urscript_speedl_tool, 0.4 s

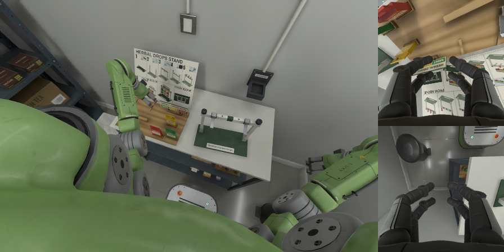R 559 633 128, 0 100 0, -94 0 33, 25, tips 18 -20 147, 18 20 147, -18 21 147, -18 -20 146. L -220 618 507, 24 96 16, -71 6 70, 31, tips 19 23 146, 18 -24 146, -18 -24 146, -18 24 147. Base. Head 19 61. Camera 783, 0 87 49, 100 0 0

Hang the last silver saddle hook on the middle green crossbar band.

speedl(in_tool([0.000, 0.001, 0.000, 0.00, 0.00, 0.00]), a=5) # right
rq_move(205) # right
set_thumb([0.000, 0.000, 0.000]) # right
set_index([0.000, 0.000, 0.000]) # right
set_middle([0.000, 0.000, 0.000]) # right
set_ring([0.000, 0.000, 0.000]) # right
speedl(in_tool([0.106, 0.201, 0.057, -0.20, 0.10, -0.56]), a=5) # left
rq_move(191) # left
set_thumb([0.000, 0.000, 0.000]) # left
set_index([0.000, 0.000, 0.000]) # left
set_middle([0.000, 0.000, 0.000]) # left
set_ring([0.000, 0.000, 0.000]) # left
set_base([0.000, 0.000, 0.000])
set_head([0.00, 0.00])
